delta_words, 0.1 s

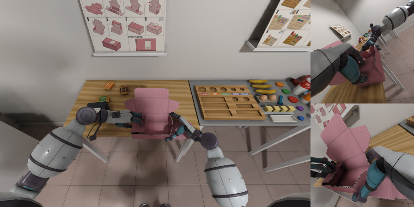R 67 685 358, -91 41 3, 3 0 100, 119, tips 21 -21 145, 29 137 145, 5 129 151. L -116 634 347, 40 90 19, -88 43 -17, 44, tips 21 -25 153, 30 -89 154, 6 -90 154. Base. Head 0 52. Camera 719, 0 79 62, 100 0 0

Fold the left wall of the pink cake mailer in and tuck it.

R left 1 near 1 tipaway 0 close 3t500510505i501492505m501490504 L right 0 tipaway 0 close 1t500500500i499500501m500500500 B500500500 E499500
